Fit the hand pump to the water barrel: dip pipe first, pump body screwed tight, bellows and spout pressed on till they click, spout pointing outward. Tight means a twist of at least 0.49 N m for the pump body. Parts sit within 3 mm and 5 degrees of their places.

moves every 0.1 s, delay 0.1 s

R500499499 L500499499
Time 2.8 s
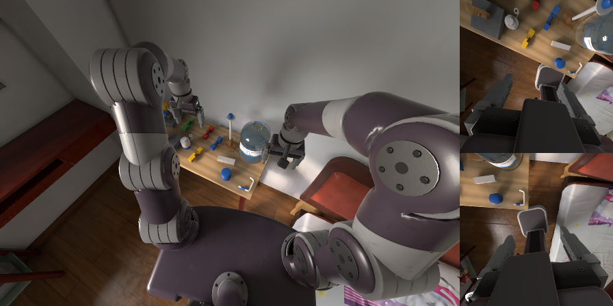C557 R543631325500600500598500479094e549533270 L457631373500600500598499480094e458540313

R500498499 L500497499
R500493499e500494500 L500493499e500494500
R500487499e500487500 L501487499e500487500
R501481499e500481501 L501481499e500481501
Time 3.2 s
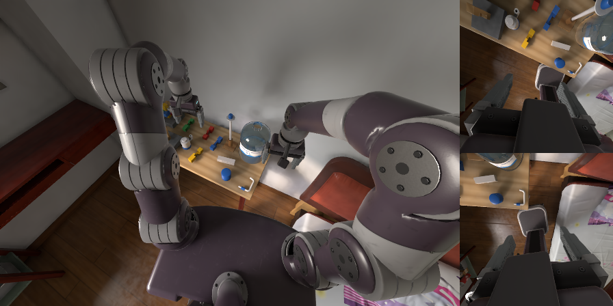C557 R543630325500600500598500479094e549534269 L457630373500600500598499480094e458541313

R501476498e500478499 L500476498e500478500
R500472498e500476497 L500471499e500476498
R500473499e500476498 L500472499e500476498
R500476499e500477501 L501476499e500478500
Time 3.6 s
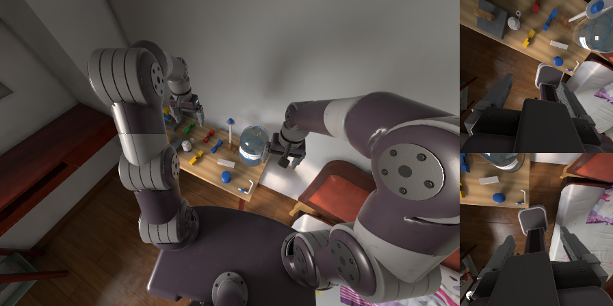C557 R543629325500600500598500479094e549534269 L457629373500600500598499480094e458541313

R500478499e500478501 L500478499e500478500
R500478499e500478500 L500478499e500478500
R501478499e500478500 L500478498e500478500
R501478498e500478500 L501477498e500478500
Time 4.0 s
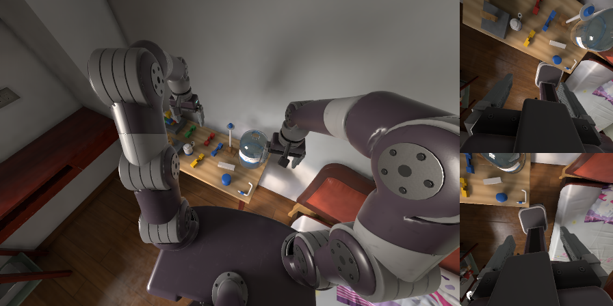C557 R543629325500600500598500479094e549534269 L457629373500600499598499480094e458541312

R500476498e500478500 L501476498e500478499
R500477498e500478500 L500477499e500478500
R500478499e500478501 L500477499e500478501
R500478499e500478501 L500477499e500478500
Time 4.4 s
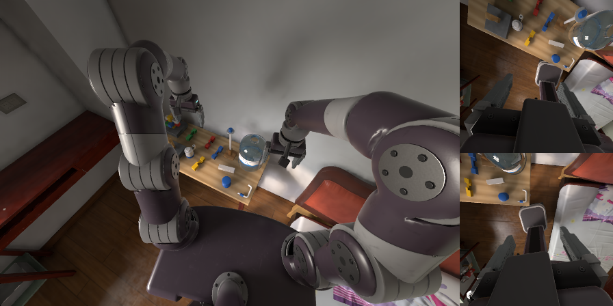C557 R543629325500600500598500479094e549534268 L457629373500600500598499480094e458541312

R500478499e500477501 L500478499e500478500
R501478499e500478501 L500478498e500479500
R501481498e500479501 L501480498e500479501
R500485498e500482503 L501485499e500482503
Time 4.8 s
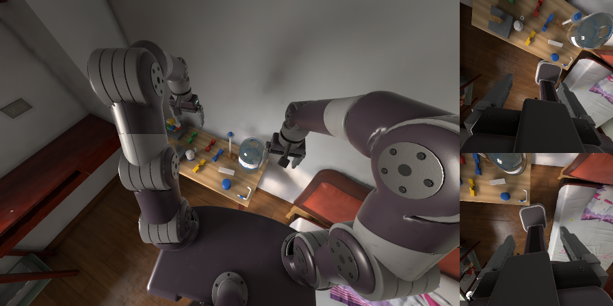C557 R543629325500600500598500479094e549534269 L457629373500600500598499480094e458541312

R500492499e500489503 L500492499e500490502
hold
L500499499
hold
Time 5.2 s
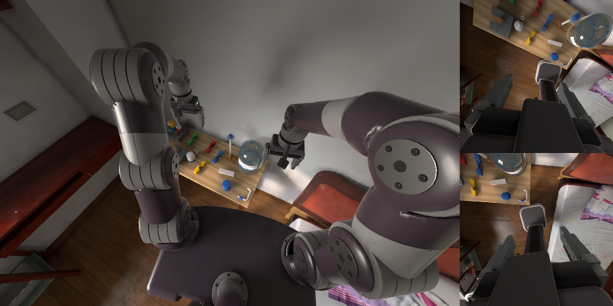C557 R543631325500600500598500479094e549533270 L457631373500600499598499480094e458540313

hold
hold
B501502496
B502506485
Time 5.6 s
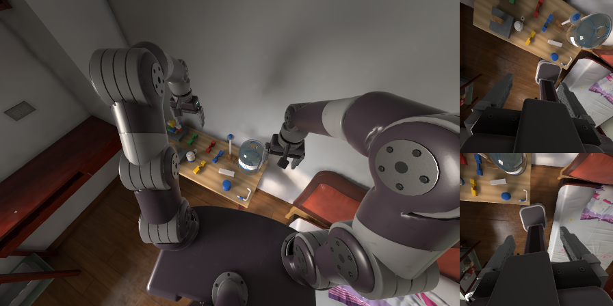C557 R543631325500600500598500479094e549533270 L457631373500600500598499480094e458540313

B504511470
B506517456
B509522444
B510526435
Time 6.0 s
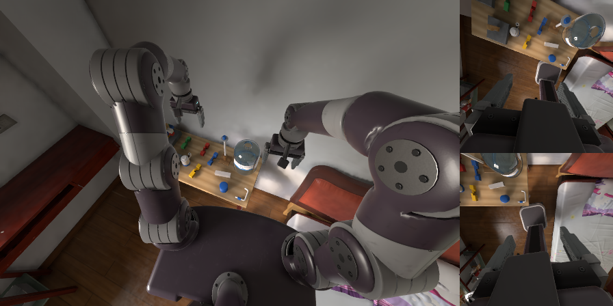C557 R542631326500600500598500479094e549533271 L457630374500600500598500480094e457540312

B511528429
B512529425
B512529425
B511527429
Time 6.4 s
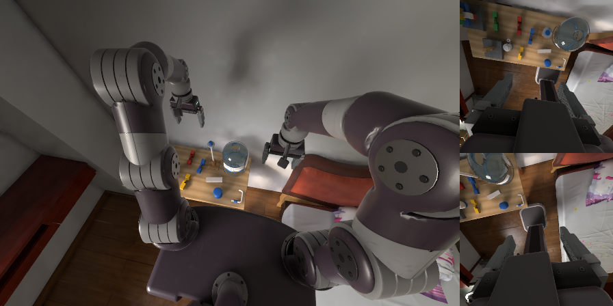C557 R543631326500600500598500479094e551533270 L457631373501600499598499480094e458540311

B510525435
B509521445
B507517457
B504511471
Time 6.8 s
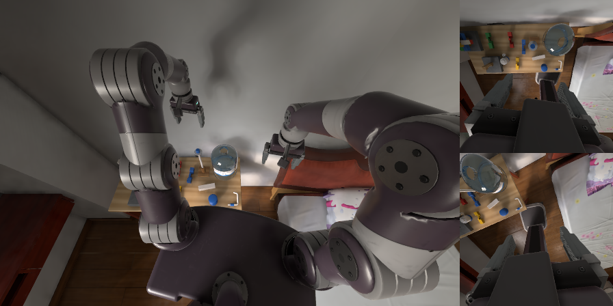C557 R543631325500600500598500479094e550533270 L457631373500600499598499480094e458540312

B502505486
hold
R502499497
hold
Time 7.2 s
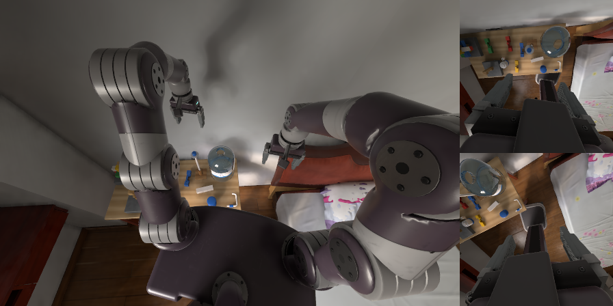C557 R543631325500600500598500479094e550533269 L457631373500600499598499480094e458540313

hold
hold
R503506499500501500500 L498507500501499500500
R508515498500503500500 L497517499503497500462
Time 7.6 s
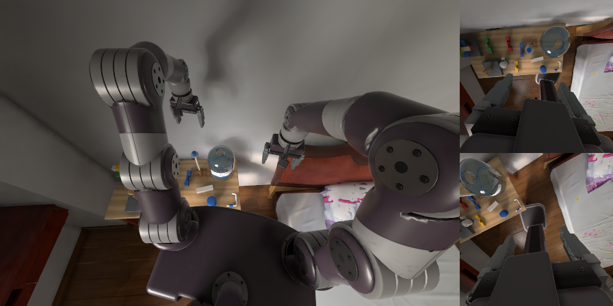C557 R543631326500600500598500479094e549533270 L457631373500600500598499480094e458540313

R515528498500506500500 L495531500505494500500
R521539498500508500500 L492544501507492500500
R525547498500510500500 L490554502509491500500
R526550499500510500500 L489558502510490500500
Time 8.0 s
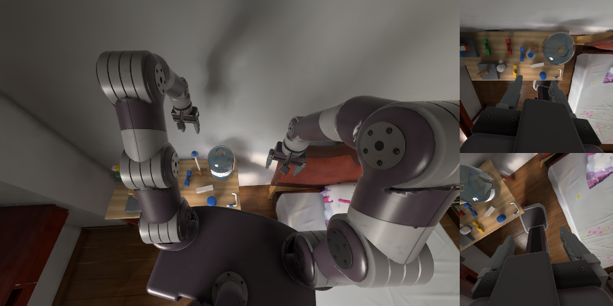C557 R549644326500600500595500470094e550535277 L454646375500600507599501489056e457543317

R527552498501510499500 L488560502510490500500
R527550498501510499500 L489558501510490500500
R526548497501510499500 L490555500510490500500
R524544498501509499500 L490549500509491500500
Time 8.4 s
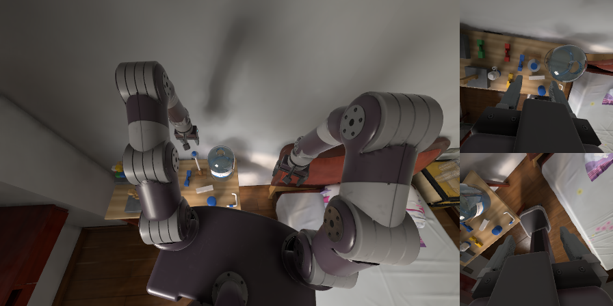C557 R561666325500600499590500456094e556545293 L449672375498598520600501504056e454553328

R518533498501507499500 L492537500507494499500
R511521499501504500500 L495524500505496500500
R505510498 L497511499503498500500
L498503498
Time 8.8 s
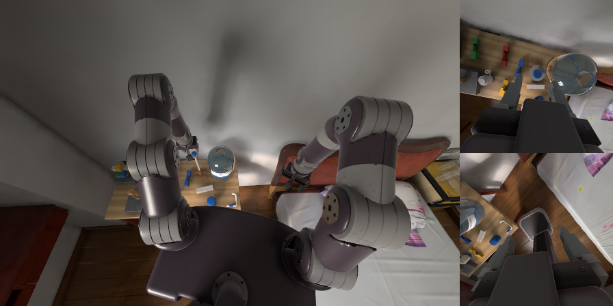C557 R567679325499600500586500449094e562555302 L446686376497596528599500512056e451565336

R501499498500500499500
hold
hold
hold
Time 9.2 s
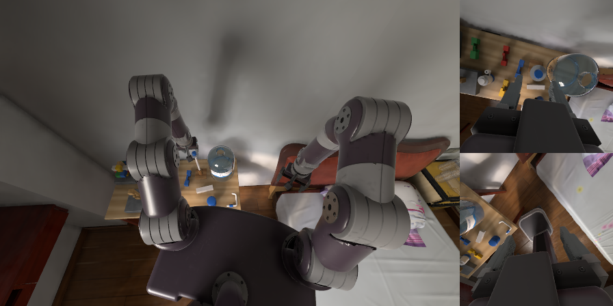C557 R567679325500600500586500449094e563556303 L446686376497596529599500512056e451566337

hold
hold
L501498498
R500499498
hold
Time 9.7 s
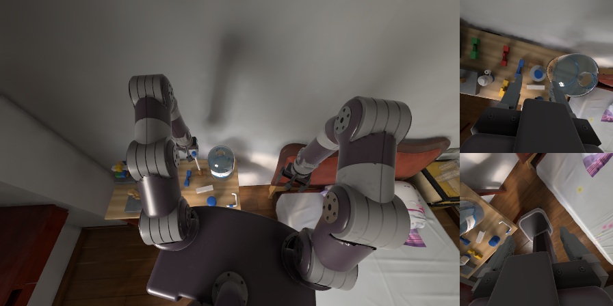C557 R567679325500600500586500449094e562556303 L446686376496596529599500512056e451565336

hold
hold
L502506501
L503515504500501500500
L503525507
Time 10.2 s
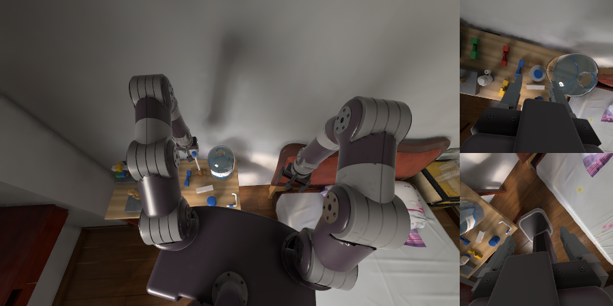C557 R567679325500600500586500449094e562556303 L447687376497596529599500512056e451566337

L502530509501501500500
L501524507
L501515503
L501507500
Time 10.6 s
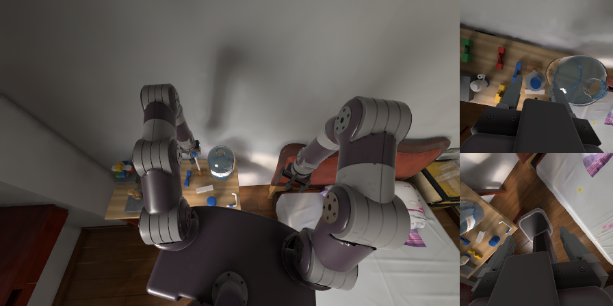C557 R567679325500600500586500449094e562556303 L447698380497596529599500511056e451577342

hold
L500499499500500500500
R501499499
hold
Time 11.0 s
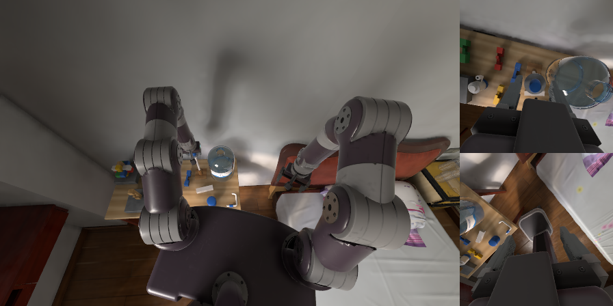C557 R567679325500600500586500449094e562556303 L447700380497596529599500511056e451578344

hold
hold
L500499498500500500460
hold
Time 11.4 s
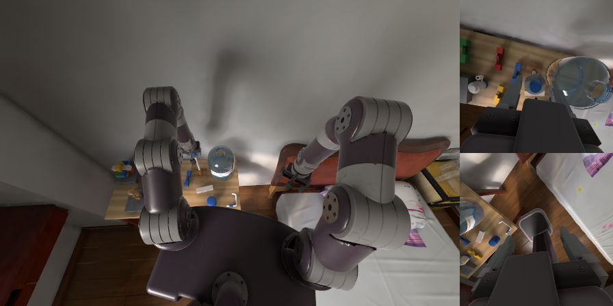C557 R567679325500600500586500449094e563556303 L447700380497596529599500511055e451578343

hold
hold
L500498499
L500492499500500500492
L500483499
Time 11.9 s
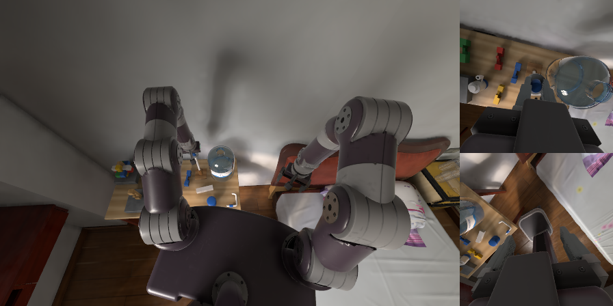C557 R567679325500600500586500449094e563556303 L447700380497596529599500511023e451578343

L501468499
L501456499
L501448498
L503444496500501500500
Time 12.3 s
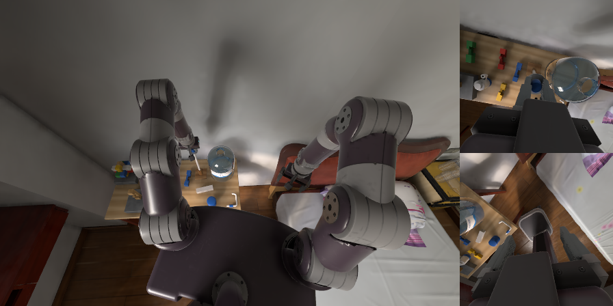C557 R567679325500600500586499449094e563556303 L447688380497596529599500511023e452568338

L506444492500502500500
L510445488500502500500
L513446485499503500500
L516447483499504500500
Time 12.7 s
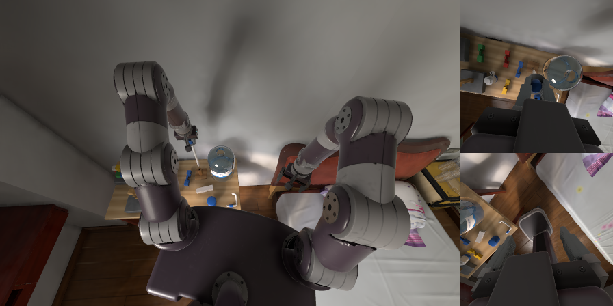C557 R567679325500600500586499449094e563556303 L450665377497595530600500509023e454551325

L521449485500506500500
L527452489500508500500
L535459497499510500500
L542465505499511499500
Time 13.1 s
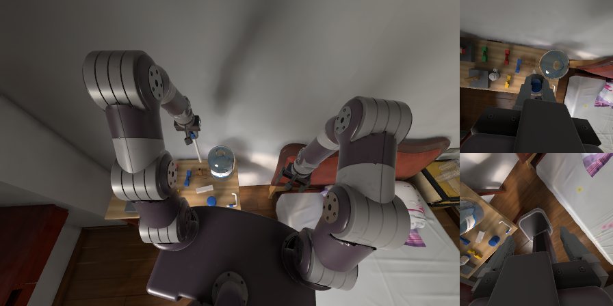C557 R567679325500600500586499449094e562556303 L458644372499595530600500501023e459538308

L545470510500512499500
L542475512500511499500
L532482509500509499500
L521488505500506499500
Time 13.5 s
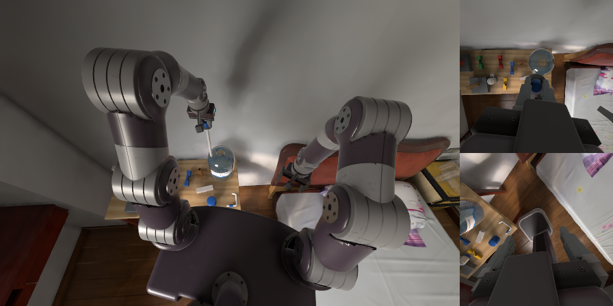C557 R567679325500600500586499449094e562556303 L475632375504596528599500485023e464536303

L510494501
L503497500501501500500
hold
hold
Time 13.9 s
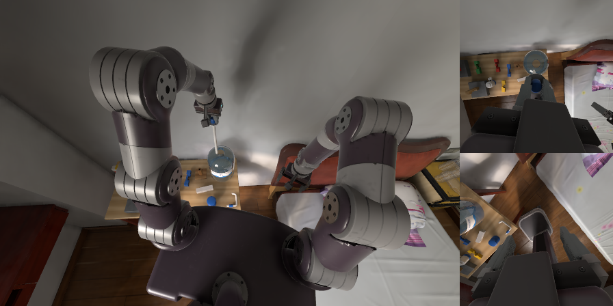C557 R567679325500600500586500449094e562556303 L481629377506596528598500479023e465536303

hold
hold
L502499503
L505500507
L508502513
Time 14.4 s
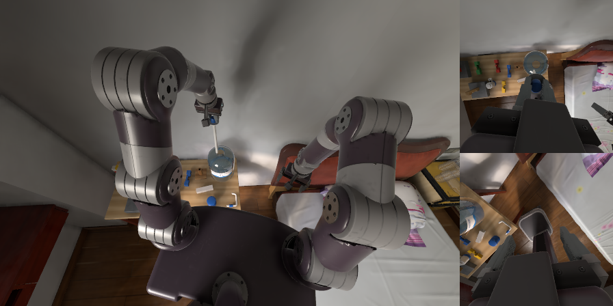C557 R567679325500600500586500449094e562556303 L482629378506596529598500479023e466536304

L509506516
L508513514
L506520509
L503528503
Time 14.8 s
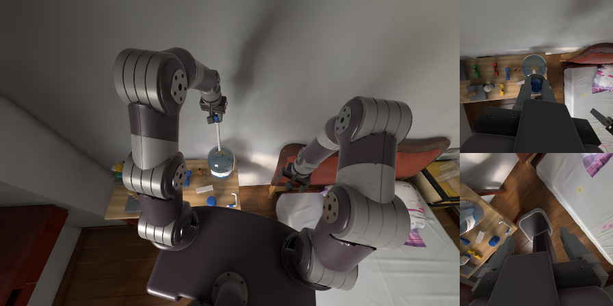C557 R567679325500600500586500449094e562556303 L485633384506596528598500479023e468540310

L501536499
L499542498
L499547498
L500551498
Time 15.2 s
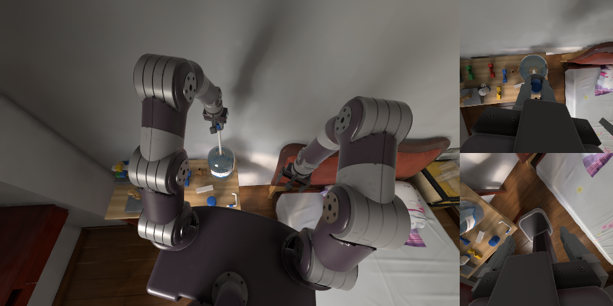C557 R567679325500600500586500449094e562556303 L486649385506596529598500479023e470545318

L500552498
L500553498
L500551498
L500549497
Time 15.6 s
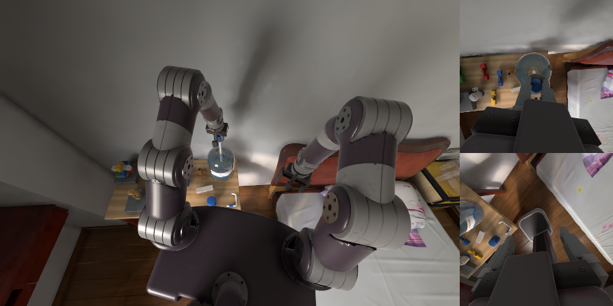C557 R567679325500600500586500449094e562556303 L486672385506596528598500479023e473557329

L499542498
L499531498
L500520498
L500508499
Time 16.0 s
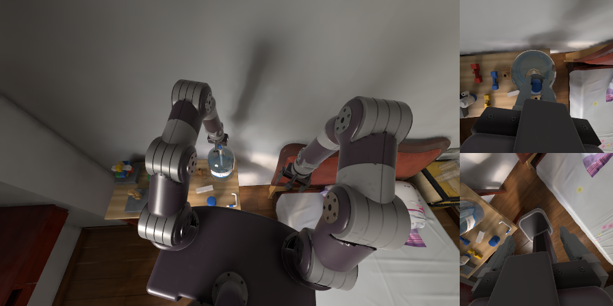C557 R567679325500600500586500449094e562556303 L485688384506596528598500479023e475570337

hold
hold
hold
hold
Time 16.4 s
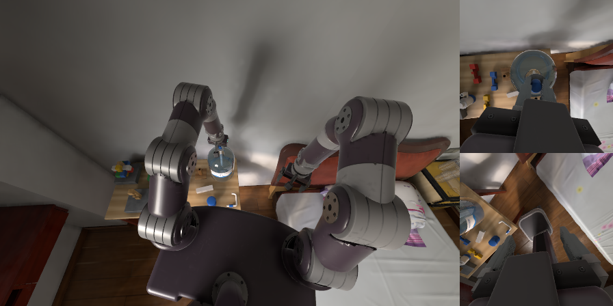C557 R567679325500600500586500449094e562556303 L486689385506596529598500479023e475572338

L499503499
L498506499
L498511499
L498513500
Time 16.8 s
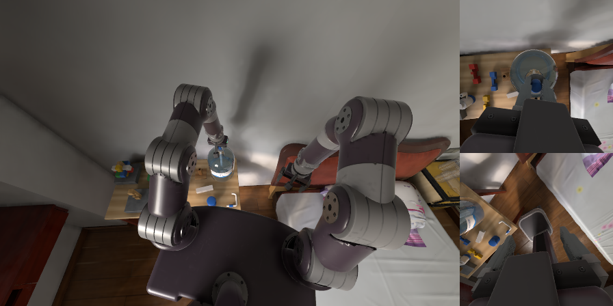C557 R567679325500600500586500449094e562556303 L485691385506596529598500479023e475573338

L498514500
L498512499
L499509498
L500505499
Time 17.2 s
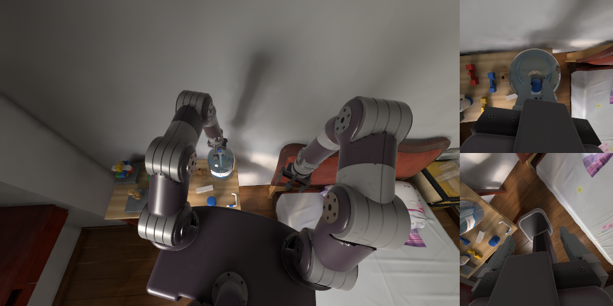C557 R567679325500600500586500449094e562556303 L484697385506596529598500479023e474579339

L500502498
hold
hold
L500502498499500500530
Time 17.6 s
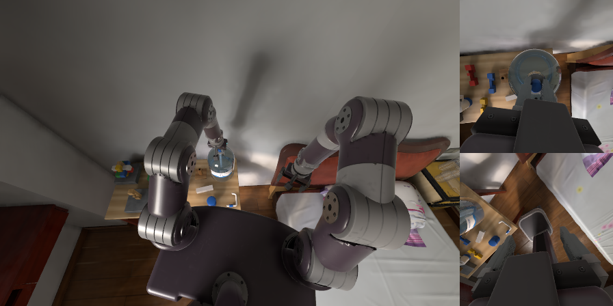C557 R567679325500600500586500449094e562556303 L485698386506595529598500479023e474580339

hold
hold
hold
L500497498
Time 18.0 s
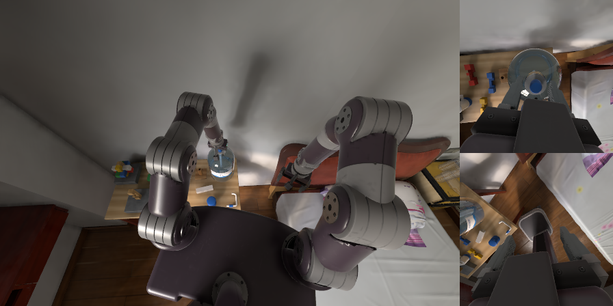C557 R567679325500600500586500449094e562556303 L485698385506596528598500479053e474581339

L499492498
L498486498500497499500
L491480495499490497500
L481478491498482496500
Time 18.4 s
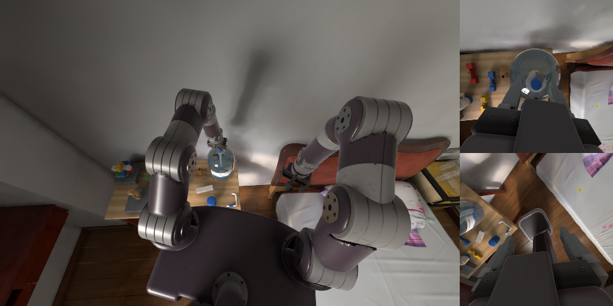C557 R567679325500600500586500449094e562556303 L484694385506596528598499483053e474578339

L468487485496472494500
L458500481495463493500
R499499499e500500502 L451512479495458492500e472507498
L450520479496456492524
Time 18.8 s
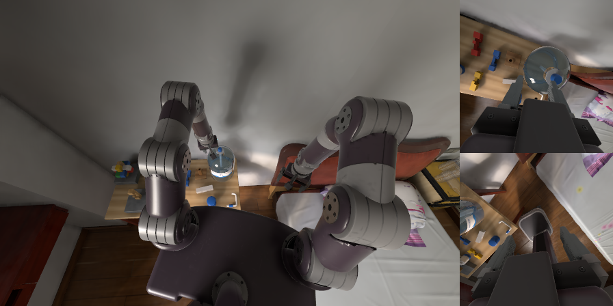C557 R567679325500600500586500449094e562556303 L470691379503597525596491527053e467571338

L449523478496455493500
L448524478496454493500
L448526476497453493500
L449526476498453493500
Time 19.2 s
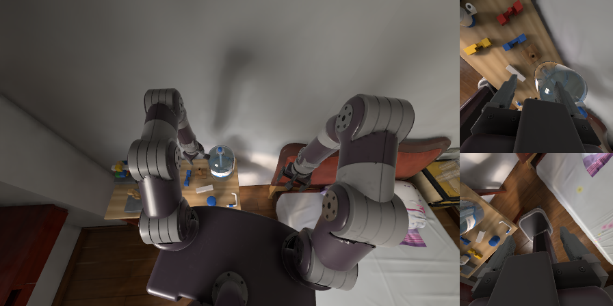C557 R567678325500600500586500449094e562555303 L449700370498598519557486581077e454576338

L450525476498453494500
L450524475498453494500
L450525475498452495500
L450525475498451495500
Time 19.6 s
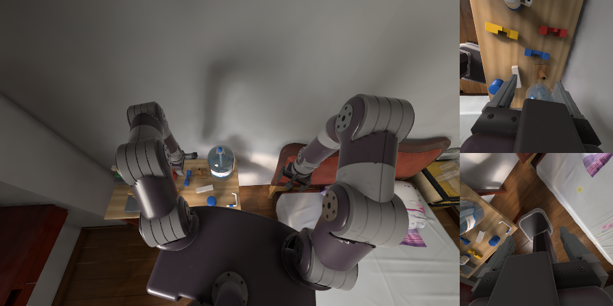C557 R567678325500600500586500449094e563555303 L429711361496599513492486599077e440586336

L450526475498451495500
L451525477499452496500
L452525476499452497500
L453525476498452497500e459526489
